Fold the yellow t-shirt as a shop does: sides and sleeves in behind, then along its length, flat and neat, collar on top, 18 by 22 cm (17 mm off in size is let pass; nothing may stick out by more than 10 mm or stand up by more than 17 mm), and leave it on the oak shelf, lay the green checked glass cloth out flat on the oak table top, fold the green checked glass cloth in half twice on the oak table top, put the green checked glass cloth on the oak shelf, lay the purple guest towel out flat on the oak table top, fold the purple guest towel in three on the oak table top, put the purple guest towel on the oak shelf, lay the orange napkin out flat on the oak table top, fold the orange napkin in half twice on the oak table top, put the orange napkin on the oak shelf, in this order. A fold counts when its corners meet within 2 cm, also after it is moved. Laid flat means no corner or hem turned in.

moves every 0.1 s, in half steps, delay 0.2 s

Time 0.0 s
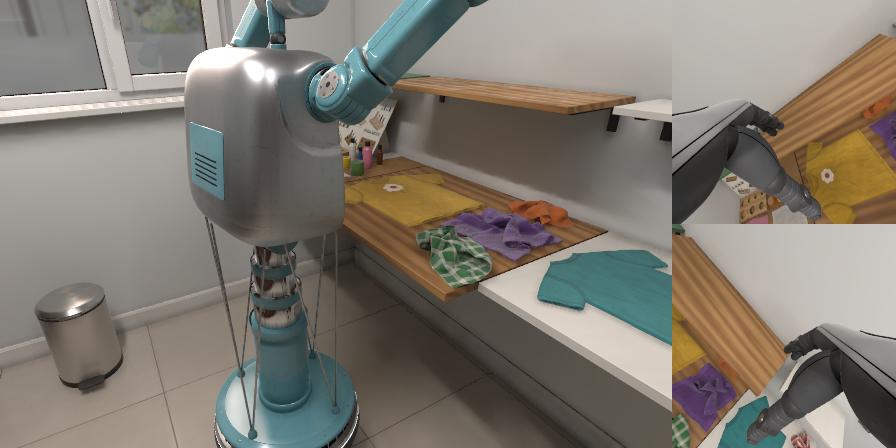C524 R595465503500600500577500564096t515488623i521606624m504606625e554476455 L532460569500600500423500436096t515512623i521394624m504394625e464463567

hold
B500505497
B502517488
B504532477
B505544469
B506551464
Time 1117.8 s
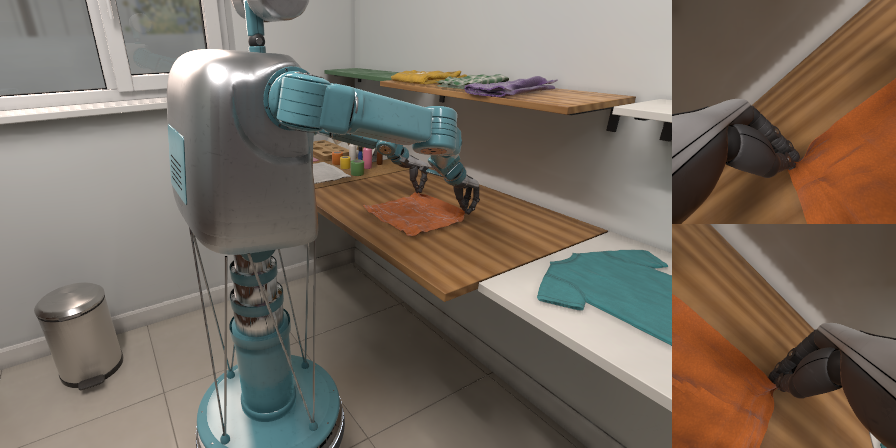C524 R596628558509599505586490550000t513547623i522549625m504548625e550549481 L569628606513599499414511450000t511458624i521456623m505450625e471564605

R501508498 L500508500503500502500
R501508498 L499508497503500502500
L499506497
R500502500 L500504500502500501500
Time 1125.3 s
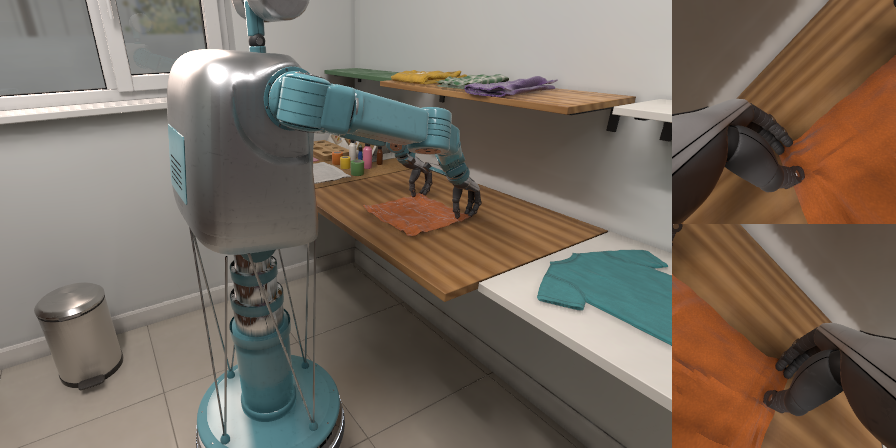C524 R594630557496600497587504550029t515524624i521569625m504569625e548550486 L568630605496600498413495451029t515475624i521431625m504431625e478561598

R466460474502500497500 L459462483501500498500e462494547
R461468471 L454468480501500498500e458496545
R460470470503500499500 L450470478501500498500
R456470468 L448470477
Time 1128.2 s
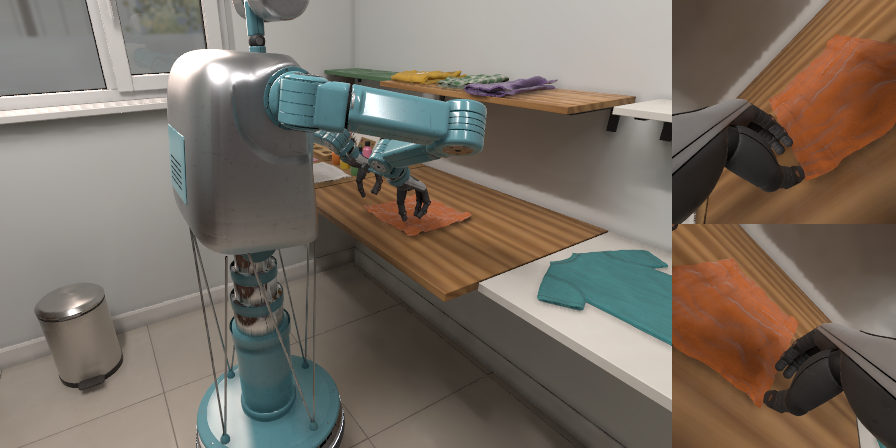C524 R548620530503600502587497550029t515524624i521569625m504569625e556543457 L522620579503600501413503450029t515475624i521431625m504431625e448566620

R497524501e497512510 L498526496
R498524499e497510510 L498526496
R498526499 L498526496
R498526499 L498526496
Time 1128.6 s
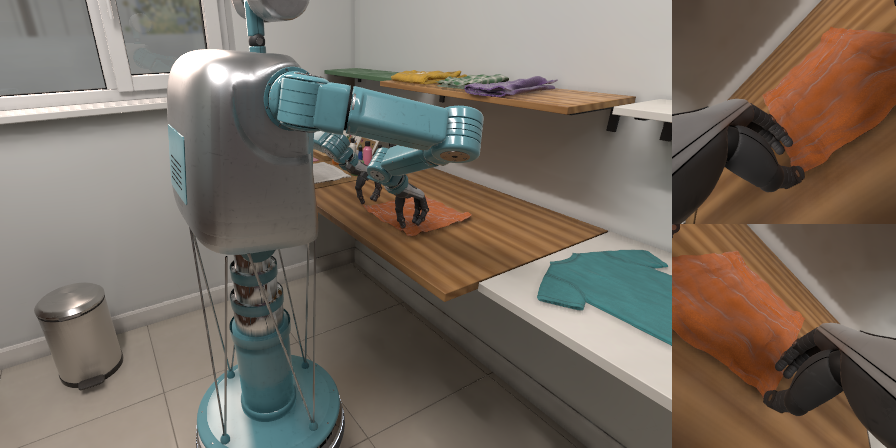C524 R548626530503600502587497550029t515524624i521569625m504569625e556546458 L521626578503600501413503450029t515475624i521431625m504431625e447569619

R500524500 L498526499
R499522502 L500520500
R500516500 L500516500
R500508500
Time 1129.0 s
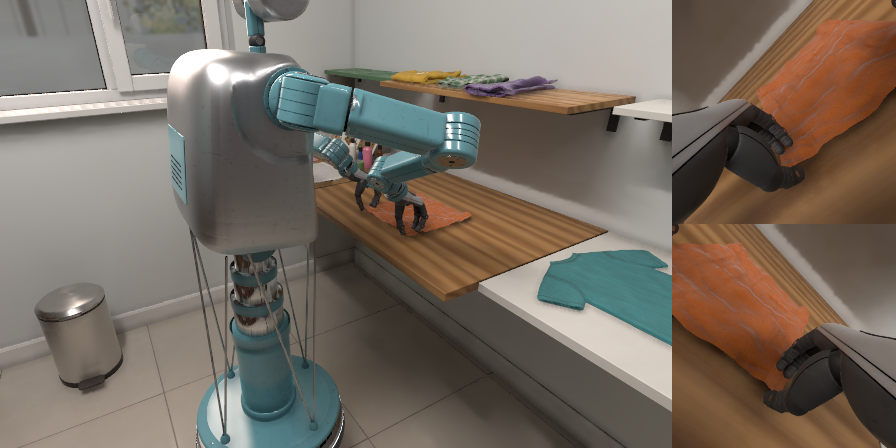C524 R547631530503600502587497550029t515524624i521569625m504569625e555550459 L521631578503600501413503450029t515475624i521431625m504431625e447571617

L500504500
hold
R500502500
hold
Rt501500500
R502502501t501505500i500496500m500496500 L502502501t500496500i500504500m500505500
R503502502 L503502502
R507502504i500495500m500496500 L506502506t500495500i500504500m500505500
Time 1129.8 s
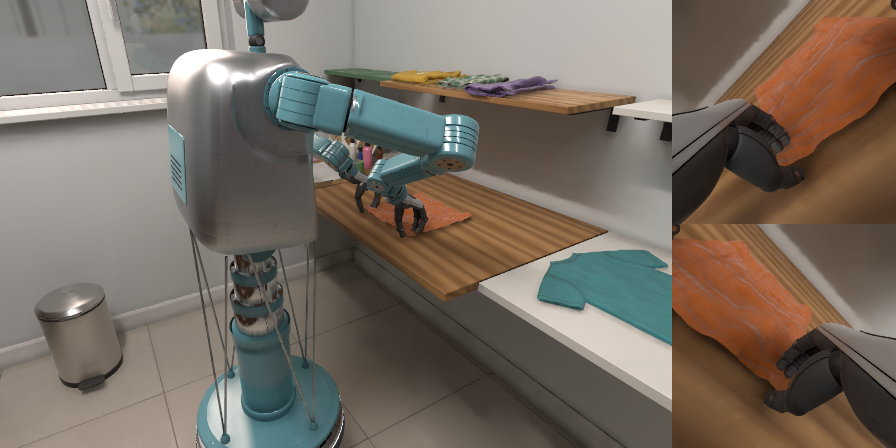C524 R547632530503600502587497550029t515525624i521569625m504569625e554551459 L521633578503600501413503450029t515475624i521431625m504431625e446572617

R507502504t500505500i500495500m500495500 L508502507503500499500t500495500i500504500m500505500
R507502504t500505500i500495500 L508502507t500495500i500504500m500505500e506494501
R510502503t500505500i500495500m500495500 L507502504t500495500i500504500m500505500
R510502503t500506500i500495500m500495500 L507502504t500495500i500505500m500505500
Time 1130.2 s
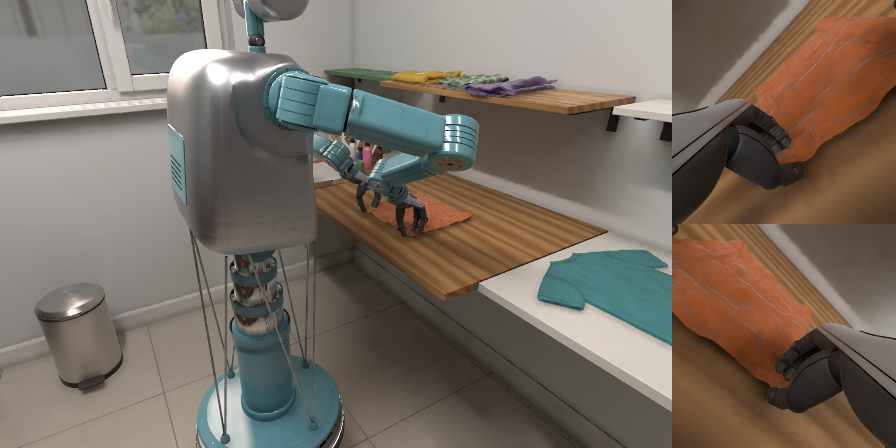C524 R548632531502600502587497550020t515528625i521564625m504564625e554551459 L522632578503600502413503451020t515472624i521436625m504437625e447572616

R510502503t500506500i500495500m500495500 L507502504t500494500i500505500m500505500
R507502504t500507499i500495500m500495500 L507502504t500494500i500505500m500505500
R507502504t500507499i500494500m500495500 L507504504t500493500i500505500m500505500
R507502504t500506500i500494500m500495500 L506504506t500492499i500505500m500506500
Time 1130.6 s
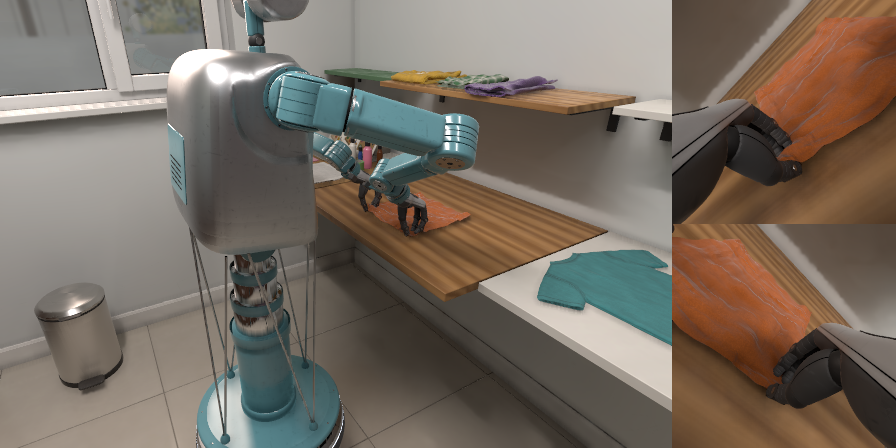C524 R550632531503600502587497550009t515533625i521558626m504557625e555551459 L523632579503600502413504451011t515468625i521441625m504443625e448571617

Rt500505500i500494499m500495500 Lt501490499i500506500m500506500
Rt500505500i500494499m500495500 Lt501491499i500506500m500506500
Rt500507500i500495499m500495500 Lt500492499i500506498
hold
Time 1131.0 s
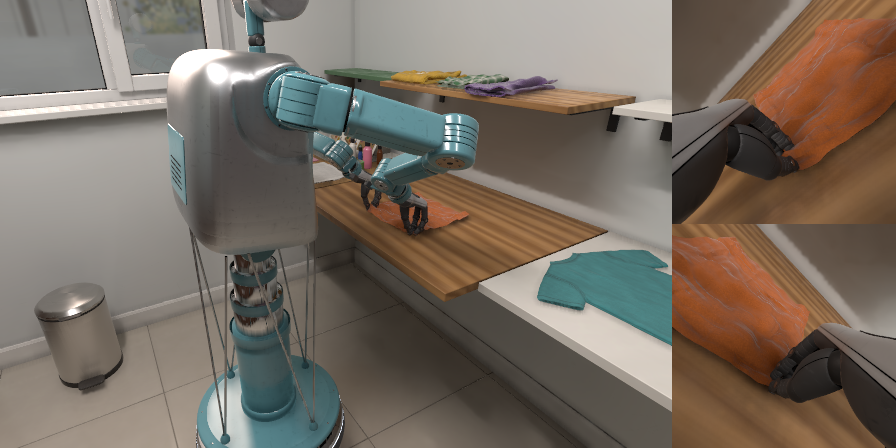C524 R550632532503600502587497550000t515539625i521551626m504551625e555551460 L524632580503600502413504451000t515462625i521447626m504449626e448571616

Rt501509497i499494498m500497499 Lt502481493i499511495m500507496
Rt503527490i498484493m501491496 Lt504467485i497520491m501512493
Rt505540480i496476487m501487492 Lt506456476i496526485m502515490
Rt506543477i497473484m501486491 Li496525486
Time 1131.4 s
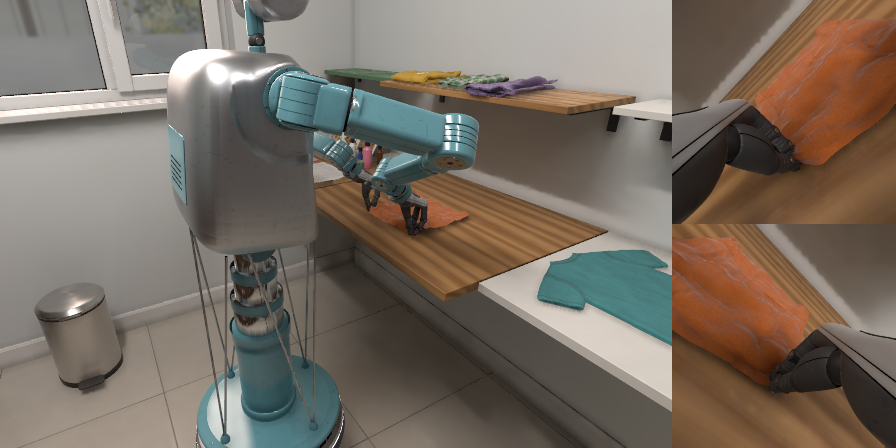C524 R551632532503600502587497550000t515541626i521549625m504548626e555550460 L524632580503600502413504451000t515462626i522451625m504451627e448571617

Ri497473485
hold
hold
hold
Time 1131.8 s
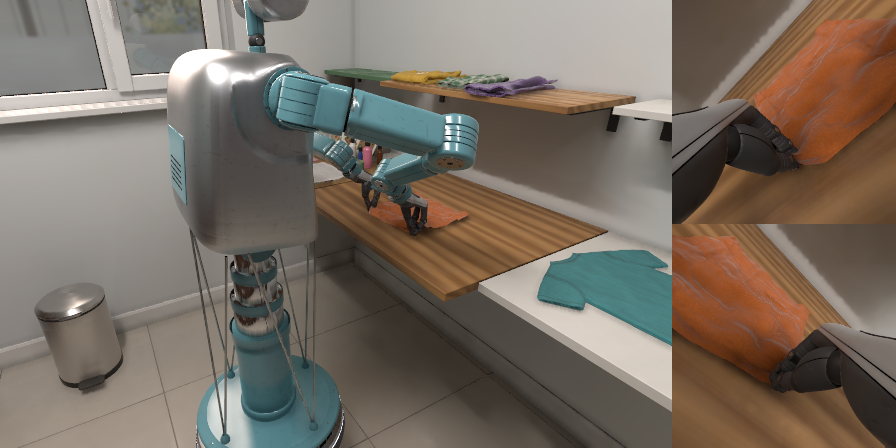C524 R551633532503600502587497550000t513545625i522548625m504546625e555551460 L524632580503600502413504451000t514460625i521451625m503452626e448571616

R500498500 L499500502
R500494500 L501498503500500500500
R502488501501500498500 L502490501
R503484502m502488492e504486505 L502482501
R503478502 L502476501501500498500
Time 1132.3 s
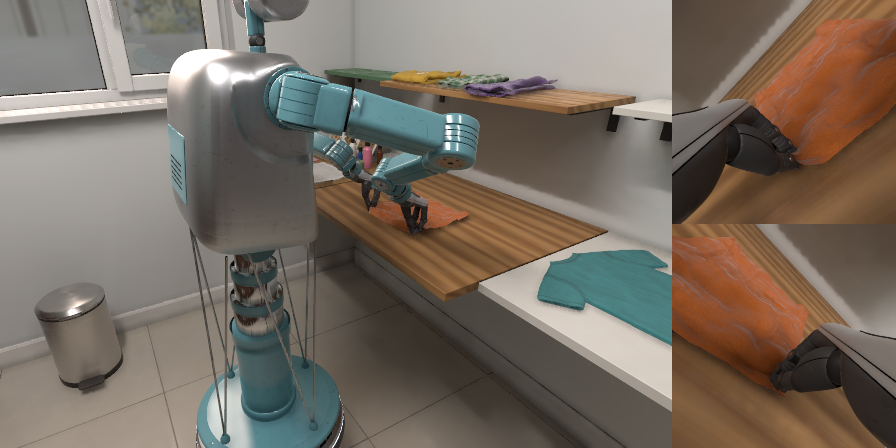C524 R551632532503600502587496550000t513546625i522548625m504546625e555550459 L524632580503600502413504451000t514460625i521451625m503452626e448571617

R502474504501500498500 L502476501
R503474502 L502476501501500498500
R503480502t502497500i500502501m501504501 L502480501
R503488502 L502486501
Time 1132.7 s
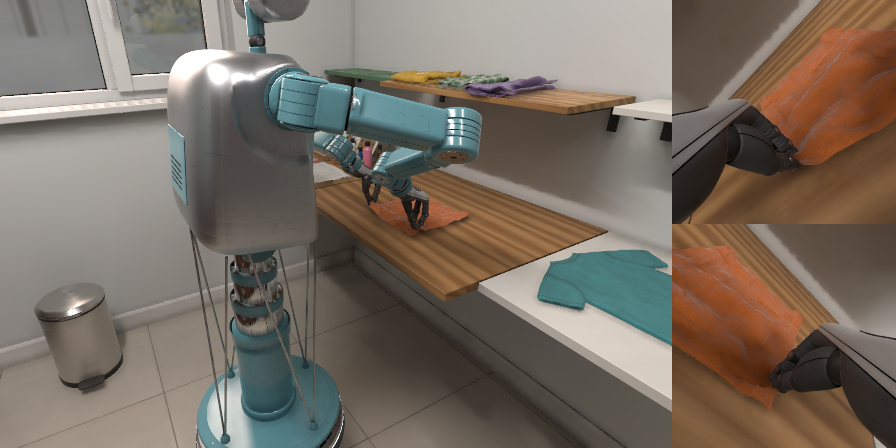C524 R551627533504600503587495550000t513546624i522548625m503546625e556547459 L524627580504600502413505451000t514460625i521451625m503452626e448570618

R502494501 L502492501
R500496500m500502500
Rt501506497i499496498m500500499
Rt501505498i499497499
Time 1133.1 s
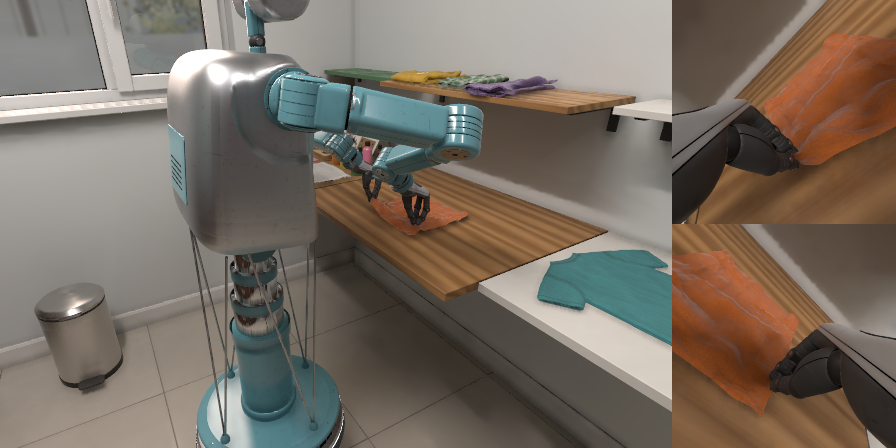C524 R552625533504600503587495550000t514542625i522551626m504549625e556546459 L525624580505600503413505451000t514460625i521451625m503452626e449569618

Rt501503499i500498499
Rt501504499
Rt501504499
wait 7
Rt500503498
hold
hold
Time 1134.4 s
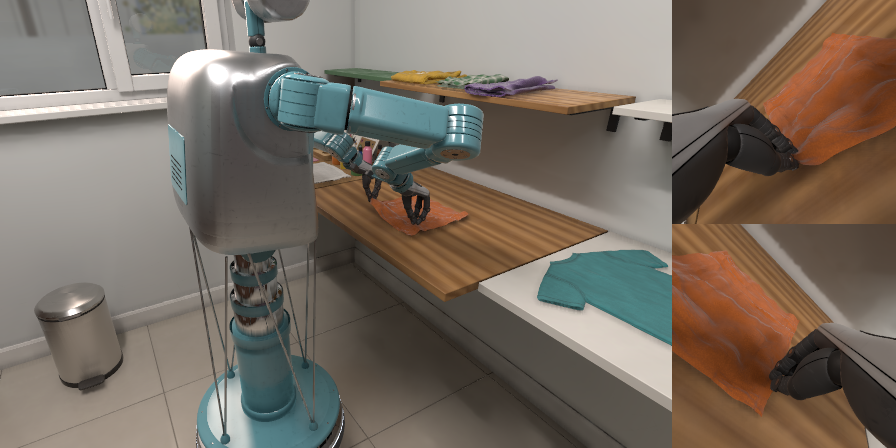C524 R552624533504600503587495550000t514543624i522551626m504550625e556546459 L525624580505600503413505451000t514460625i521451625m503452626e449569618

Rt500502499i500499500m500501500
R498502499t500495501i501506501m500507501
R496504500t500485501i500515501m500516501
R492506498499500502500t500481501i500514500m500518501
R490508497498500503500t500485500i499515500m500513500
